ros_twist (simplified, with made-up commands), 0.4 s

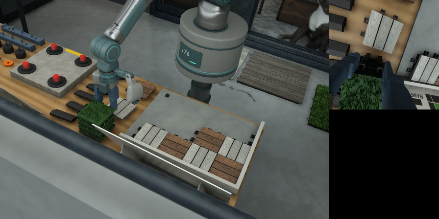R 712 93 94, -3 7 -100, -28 96 8, 55. Base. Camera 1240 804 919, -55 -48 -68, -71 70 8

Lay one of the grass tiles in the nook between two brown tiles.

twist: {linear: {x: -0.067, y: 0.060, z: 0.041}, angular: {x: 0.00, y: 0.00, z: 0.00}}
gripper: {position: 0.046}
cmd_vel: {linear: {x: 0.000, y: 0.000}, angular: {z: 0.000}}
